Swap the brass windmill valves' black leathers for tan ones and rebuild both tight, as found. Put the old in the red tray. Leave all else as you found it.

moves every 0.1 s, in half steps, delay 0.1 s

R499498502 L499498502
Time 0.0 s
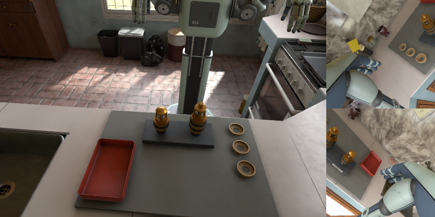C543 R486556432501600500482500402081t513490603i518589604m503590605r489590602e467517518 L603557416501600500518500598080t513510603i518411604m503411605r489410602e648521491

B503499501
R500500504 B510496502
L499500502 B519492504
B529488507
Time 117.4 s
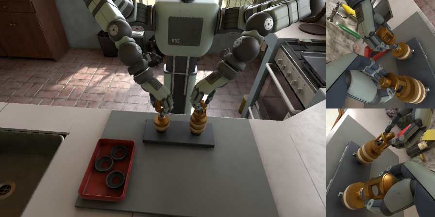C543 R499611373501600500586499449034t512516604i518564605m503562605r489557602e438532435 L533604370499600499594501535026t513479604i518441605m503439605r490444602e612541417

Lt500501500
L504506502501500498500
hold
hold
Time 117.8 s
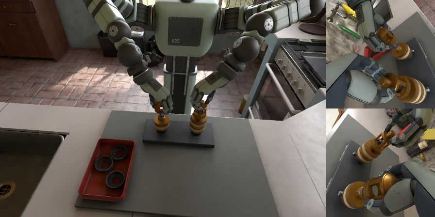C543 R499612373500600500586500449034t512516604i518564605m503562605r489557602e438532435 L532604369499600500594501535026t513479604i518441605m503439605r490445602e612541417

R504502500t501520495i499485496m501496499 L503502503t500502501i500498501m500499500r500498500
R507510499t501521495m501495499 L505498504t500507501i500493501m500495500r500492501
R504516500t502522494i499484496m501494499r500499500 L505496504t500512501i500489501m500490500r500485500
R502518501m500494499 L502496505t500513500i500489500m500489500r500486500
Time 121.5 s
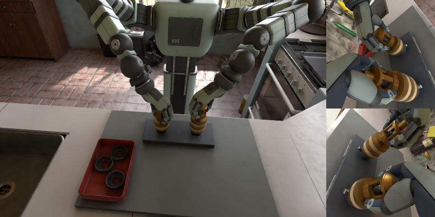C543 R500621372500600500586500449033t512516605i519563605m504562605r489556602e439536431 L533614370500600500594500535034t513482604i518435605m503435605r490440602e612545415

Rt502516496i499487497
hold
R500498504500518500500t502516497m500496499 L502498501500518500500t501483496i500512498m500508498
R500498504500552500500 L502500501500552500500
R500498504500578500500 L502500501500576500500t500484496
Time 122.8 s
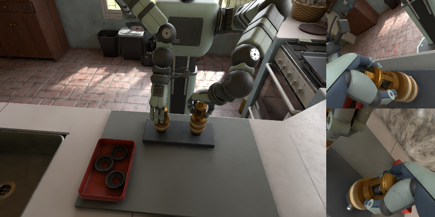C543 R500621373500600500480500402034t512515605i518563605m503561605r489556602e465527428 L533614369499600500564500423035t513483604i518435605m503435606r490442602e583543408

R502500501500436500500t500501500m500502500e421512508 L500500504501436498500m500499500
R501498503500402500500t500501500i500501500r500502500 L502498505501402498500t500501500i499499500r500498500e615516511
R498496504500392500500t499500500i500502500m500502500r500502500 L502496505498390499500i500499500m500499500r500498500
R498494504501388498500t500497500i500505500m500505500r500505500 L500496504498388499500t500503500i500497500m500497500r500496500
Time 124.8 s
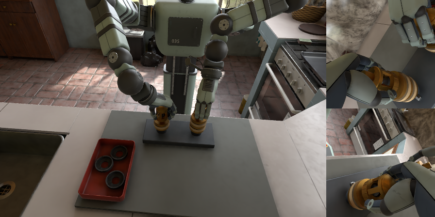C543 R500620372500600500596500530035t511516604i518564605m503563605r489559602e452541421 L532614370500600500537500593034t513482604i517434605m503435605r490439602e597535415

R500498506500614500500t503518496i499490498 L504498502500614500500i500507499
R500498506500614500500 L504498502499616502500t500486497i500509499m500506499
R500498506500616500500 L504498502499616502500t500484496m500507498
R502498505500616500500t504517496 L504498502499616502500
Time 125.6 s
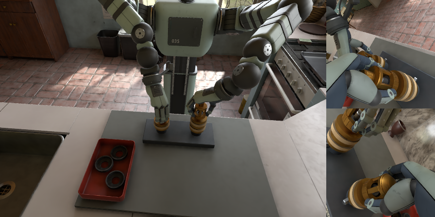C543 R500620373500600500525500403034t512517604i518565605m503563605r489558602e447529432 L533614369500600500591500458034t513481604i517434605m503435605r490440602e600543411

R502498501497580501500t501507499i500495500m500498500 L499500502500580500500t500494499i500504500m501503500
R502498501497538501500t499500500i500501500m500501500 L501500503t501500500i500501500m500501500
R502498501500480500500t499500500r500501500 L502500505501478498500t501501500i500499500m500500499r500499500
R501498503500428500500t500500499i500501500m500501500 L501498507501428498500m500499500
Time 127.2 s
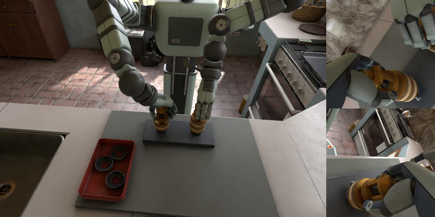C543 R500620372501600499585500553039t512514604i518566606m504565605r489563602e454542420 L532614370500600500513500599039t513484604i518432605m504434606r490438602e595535414

Rt500501500m499500500r500497500 L498498504500480500500t500495499i500503499m500501499
R500498504500498500500t501508499i499495499m500499499 L501500503500496500500t501489498i500507499m500503499
R500498504500516500500t501511498i499493499m500498499 L501498503500514500500t502486497i500508499m500504498
R500498504500556500500t501510498i500495499 L501498503500556500500t501489498i500506500m500504499
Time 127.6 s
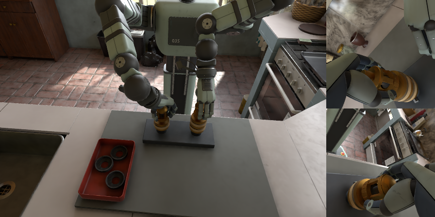C543 R500620372501600500576499565037t512515604i518565605m503564605r489560602e460544418 L532614370500600500498500600035t512483604i518434605m503435605r490439602e586534413

R500498504499592502500t502510499i500494500e423480535 L503498503500594500500t501489498m500505499r500501500
R502498505499608502500t502511499i500493499 L505498504500610500500t501488498i500507500
R502498505500612500500t502513498i499492499m500497500 L503498503500612500500t501489498i500506499
R500498506500614500500t503516497 L504498502499614502500i500508499
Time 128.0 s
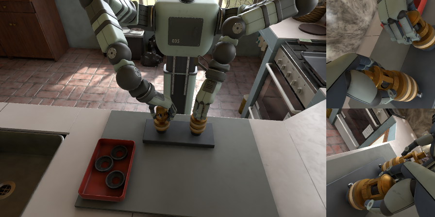C543 R500620372500600500600500506036t511515604i518564605m503563605r489560602e447540424 L533614370501600500558499581034t513482604i518434605m503435605r490440602e604538415

R500498506498616499500t503517496 L504498502499616502500t500488497m501506499e528536494
R500498504498616499500t504518496i500489498m500494499r500499500 L504498502500616500500t500489498
R502498505500616500500r500497500 L502498501500616500500t500487497
R503498503500614500500 L502498501500614500500t501486497i499510499m501507499
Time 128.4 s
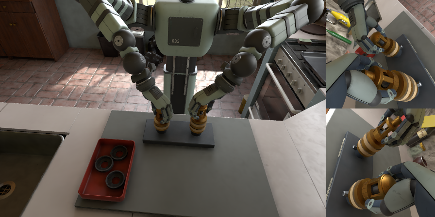C543 R500620373500600500572500431035t512517604i518565605m503563605r489560602e438536432 L533614370501600500599499513034t513482604i518434605m503435605r490440602e611545415

R503500503499612502500 L502500501499612502500t501485497
R501500503497610501500 L501500503500610500500t501485496
R502500501497606501500t502514497i499491499m501495499 L501500503500606500500t500488497i500508499m500505499
R502500501497572501500t500505500i500496500m500498500 L501500503500572500500t500496499i500503499m500502499
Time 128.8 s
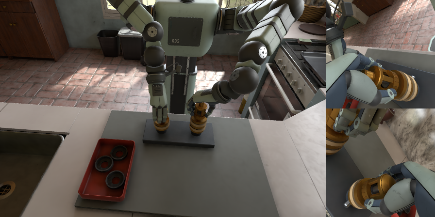C543 R500620373500600500501500400034t513517604i518564605m503563605r489557602e454528430 L533614369500600500578500438034t513481604i517434605m503435606r490440602e592543409

R502500501499532502500t499500500i500501500m500501500r500501500 L503500503500530500500t500501500i501500500m501500500
Li500499500m500499500r500499500
Rt501500500i500502500m500502500r500502500 L503500503501500498500t500501500i500499500r500498500
R501500503500500500500i500502500m500502500r500502500 Li500499500m500499500
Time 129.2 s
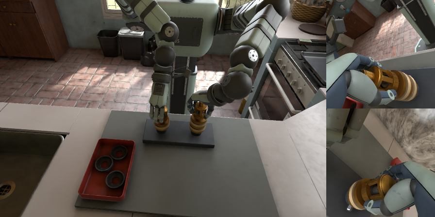C543 R500620373500600500478500402038t511514605i518565605m503563605r489558602e466527428 L533614369499600500562500422037t513483604i518432605m503433606r490439602e581543408

Rt501498500i500503500m500503500r500503500 Lt501503500i500498500m500498500r500497500
Rt501497500i500503500m500503500r500504500 Li500497500m501497500r500497500
R501498503500488500500i500501500r500503500 L500498504500486500500i500498500
R501498503500448500500e430510506 L500498506500448500500t500501500i500499500
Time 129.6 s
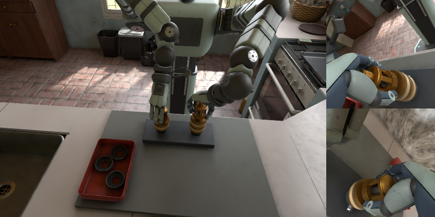C543 R500620373500600500479500402043t512512605i518568606m503567605r489562602e466527428 L533615369500600500563500422042t513485604i518430605m503430606r489436602e581543408

R498498504500410500500m500501500r500504500 L500496506500410500500t500503500i500502500m500501500r500497500
R497498503500392500500i499499500r500506500 L500496506500394500500t499503500m500502500r500497500e620518518
R498496504501390498500 L500494506498390499500i500503500r500497500
R499496502501388498500 L500496504498388499500
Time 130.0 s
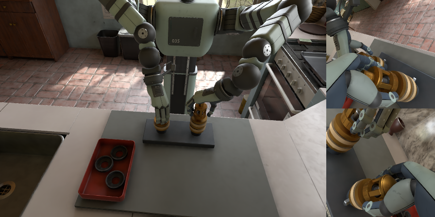C543 R500620373499600500540501408044t513511605i518568606m503568605r489567602e448530431 L533615370500600500596500474044t513488604i518431605m504431606r489433602e599544410

R500498500499384497500 L498496504499386502500t500501500e560510523
R500498500499382497500 L498500504499384502500
R500498500501384498500 L499500502500384500500
R500500500500386500500 L497498501500386500500m500501499e455470494
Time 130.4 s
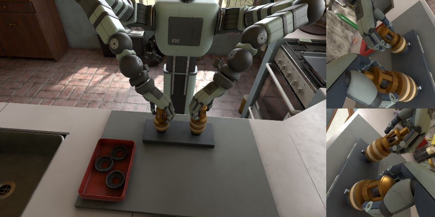C543 R500620373500600500594500467044t513511605i517567606m503568605r489568602e439537431 L533614370500600500585500553044t513489604i518432605m504431606r489432602e613545415

R500500500500388500500t500502500i500498500m500498500r500499500 L497498501500388500500t500499500m500502499r500501500
R499500502500390500500t500505500i500495500m500495500r500495500 L497500501498390499500t500495500i499500500m500501499r500505500
R501498503500394500500t500505500i500495500 L496500500498392499500
R500498504500426500500t500505500i500497500m500495500r500495500 L496498500498424499500t500495500m500499500r500505500
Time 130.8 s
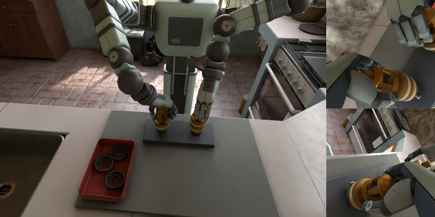C543 R500620372500600500589500545039t513514605i517566606m503565605r489566602e451542422 L532614370500600500522500598041t513486604i518432605m504433605r489435602e599537414

R498500504502466501500t500502500m501500500r500494500 L497498503500464500500t500499500r500501500
Rt500508499i500494499m501498499 Lt500497500i500503500m500501501r500501500e484494502
R500500504500502500500t501514497i500490498m501496498 L501498503500502500500t501491499i500506500m500503500
R498498504500536500500t501517496i500489498m500495498 L501500503500536500500t501485497i500510499m500506499e539500505
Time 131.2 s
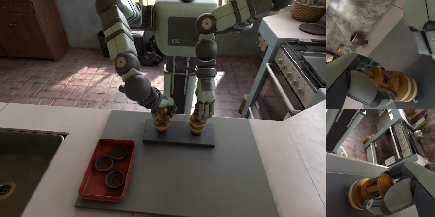C543 R500620372500600500576500566036t513515605i517565606m503564605r489559602e460545418 L532614370500600500497500600038t513484604i517433605m504432605r490438602e585534413

R498498506500578500500t501517496i500488498m500494499 L501500503500578500500t501485497i500509499
R500498506500604500500t503517496r500499500 L503498503500602500500t501483496i500510498m500506499r500502500
R501496507500612500500e416482545 L505498504499610502500
R500498506500614500500t505517496r500499500 L504498502499614502500i500511498r500502500
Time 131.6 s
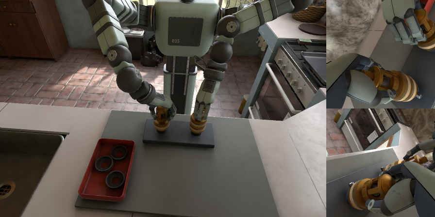C543 R500620372500600500599500516034t510516604i518564605m503562605r489558602e449541423 L532614370501600501549499587034t513481604i517434605m503434605r490439602e600536415

R500498506500614500500 L504496502499616502500
R500498506500616500500 L502498501500616500500
R501498507500618500500e502476516 L502498501498616499500
R501498507500616500500t506517496 L502498501499616502500
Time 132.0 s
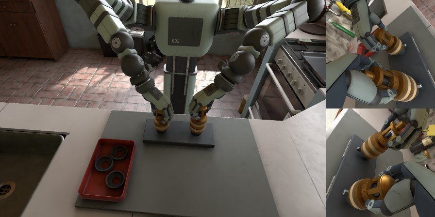C543 R500620373500600500579500439034t511517604i518564605m503562605r489558602e438536431 L533615370501600500597499523034t513481604i517434605m503434605r490440602e611543416

R502498505499612502500 L502500501499614502500
R502500505499610502500 L502500501500610500500
R503500503497612501500 L502500501500610500500
R503500503497592501500t502509498i499493499m500497499 L502500501500590500500t500492498i500506499m500503499
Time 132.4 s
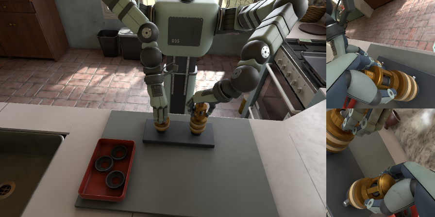C543 R500620373500600501511501401034t513517604i518564605m503562605r489558602e450529431 L533615369500600500584500445034t513481604i517434605m503434605r490440602e595542410

R504498502497552501500t500501500i500499500m500499500 L501500503500550500500t500499500i500501500m500501500
R504498502500498500500t499500500i500501500m500501500r500501500e495508496 L502500505500496500500t500501500i500499500m500499500r500499500
R503498503500442500500t500499500m500502500e425514508 L502500505500440500500t500501500
R501498503500406500500i500501500r500502500 L501498507501404498500t500501500i500499500m500499500r500498500
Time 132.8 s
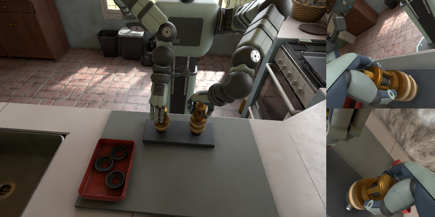C543 R500620373500600500483500401036t512515604i518565606m503562605r489558602e463528428 L533615369499600500566500424036t513482604i517433605m503433605r490440602e583542408

R500498504500392500500i500501500m500501500r500502500 L501494507500392500500i500499500m500499500r500498500e615516520
R498496504500390500500t500497500i500504500m500504500r500504500 L501494507500390500500t501502500i500497500m500497500r500497500
R499498502501386498500i500503500 L500496504500388500500
R500498500501384498500 L498498504500386500500i500499500
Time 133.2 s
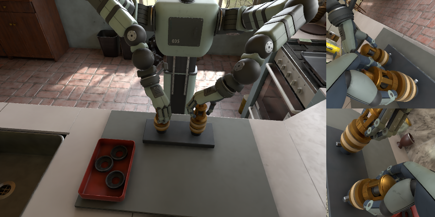C543 R500620373500600500560501420042t512513604i518568606m503567605r489561602e442533432 L533615370501600500600499498041t513484604i517430605m503431605r490437602e605544412

R500498500499384497500i500499500r500503500 L497498503500384500500t500504500i500501500m500501500r500497500
R500500500498384499500r500506500 L497498503500384500500t499504500i500502500r500496500e486480503
R500500500500386500500 L497498501498388499500i500503500m500502500
R500500500500388500500t500503500i500498500m500498500r500496500 L496500500498390499500t499497500m500502500r500503500
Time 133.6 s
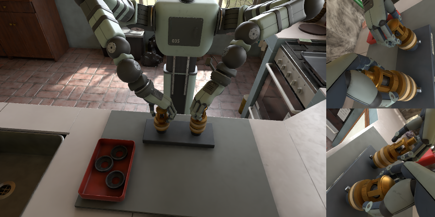C543 R500620373500600499600500491044t512511604i518568606m503568605r489566602e441539428 L533614371500600501569499572044t513488604i517431605m503431605r489434602e610542416

R499500502500390500500t500505500i500495500m500495500r500495500 L496500500498390499500t500495500i500501500m500505500r500505500
R498500504502398501500t500505500r500495500 L495500502497396501500t500495500i500499500m500505500e375472487
R500500504502434501500t500505500i500499500m500495500r500498500 L497498501497432501500t500496500i500499500m500505500r500503500
R500500504500474500500t500502500i500498500m501500500r500497500 L498500504500470500500t499500500i500501500m500501500
